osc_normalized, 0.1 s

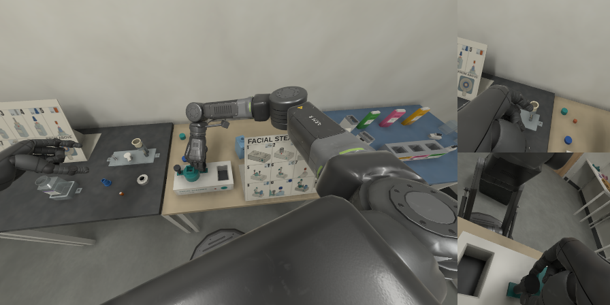R 412 -57 127, 0 -1 -100, -85 53 0, 13, tips 15 27 125, 15 66 126, 6 43 74, -10 40 66, -22 39 60. L 405 239 369, 18 -69 -70, -97 -25 0, 54, tips 16 0 125, 15 -93 126, 6 -44 74, -10 -40 66, -22 -39 59. Base. Head -23 54. Camera 60 -26 689, 53 -23 -81, -39 -92 0

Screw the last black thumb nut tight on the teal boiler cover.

[0.000, -0.001, -0.004, 0.010, -0.006, -0.294, 1.00, 0.003, 0.044, -0.019, 0.006, -0.045, -0.019, 0.000, -0.006, -0.006, 0.000, 0.000, -0.006, 0.006, 0.000, -0.006, 0.000, 0.000, 0.000, 0.000, 0.000, 0.000, -0.13, 0.000, 0.000, 0.000, 0.000, 0.000, 0.000, 0.000, 0.000, 0.000, 0.000, 0.000, 0.000, 0.000, 0.000, 0.000, 0.000, 0.000, 0.000, 0.000, 0.000]
